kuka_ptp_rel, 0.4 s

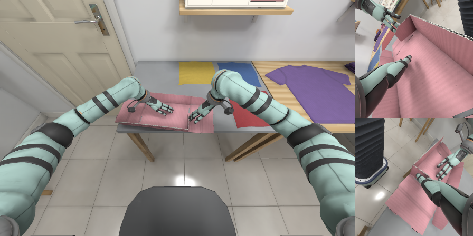R joints 59 43 -41 105 108 -117 19, 471 -142 821, -7 -42 -90, 14 89 -43, 24, tips 47 87 63, 23 120 81, 3 128 86. L joints 60 42 -47 85 100 -79 -23, 552 115 762, 10 14 -99, -6 99 13, 25, tips 47 -87 62, 23 -120 81, 4 -129 85. Torso joints 178. Base. Head 0 45. Camera 180 0 1281, 54 0 -84, 0 -100 0

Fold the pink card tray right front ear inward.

R: PTP_REL {A1 1.94, A2 -4.70, A3 -1.39, A4 -2.47, A5 -1.64, A6 -1.05, A7 2.46}
R: SET_index({index_x -0.1, index_y -0.2, index_z 1.2})
L: PTP_REL {A1 0.00, A2 0.04, A3 0.00, A4 0.09, A5 0.00, A6 -0.01, A7 0.06}
L: GRIP(9.5)
